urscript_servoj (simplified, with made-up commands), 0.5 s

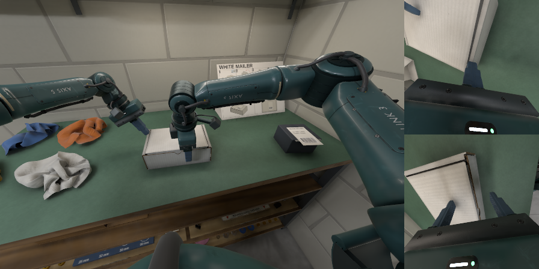R joints 108 21 -103 102 -89 78 -9, 467 -36 922, 25 0 -97, -97 2 -25, 80. L joints 104 26 -110 62 -50 72 26, 590 118 926, -1 -41 -91, 2 91 -41, 0. Torso joints 303. Base. Camera 113 -17 1245, 78 -16 -61, -20 -98 0
right: servoj([1.8898, 0.3616, -1.7996, 1.7746, -1.5501, 1.3621, -0.1486])
right: rq_move(70)
left: servoj([1.8153, 0.4531, -1.9281, 1.0747, -0.8754, 1.2545, 0.4576])
left: rq_move(255)
set_torso([0.303])
set_base([0.000, 0.000, 0.0000])

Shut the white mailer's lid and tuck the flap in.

right: servoj([1.8729, 0.3595, -1.8100, 1.7706, -1.5622, 1.3498, -0.1490])
left: servoj([1.8092, 0.4482, -1.9315, 1.0697, -0.8778, 1.2536, 0.4560])
set_base([0.000, 0.000, 0.0001])
